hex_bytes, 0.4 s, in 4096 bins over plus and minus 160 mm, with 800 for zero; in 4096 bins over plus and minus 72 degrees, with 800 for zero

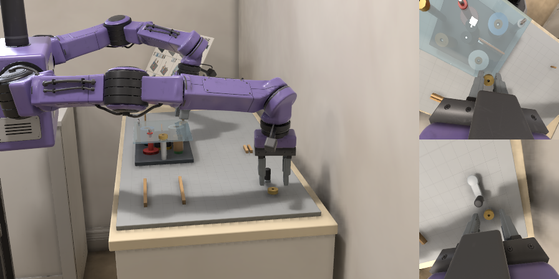R 145 525 1251, 0 99 10, 100 0 -3, 46. L -94 469 1643, -19 98 -9, -44 0 90, 25. Base. Camera 574, -1 32 95, 100 2 0

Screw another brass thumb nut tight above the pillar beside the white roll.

80080080080080080081A7E58207FC6DB80FD26D4E800800800
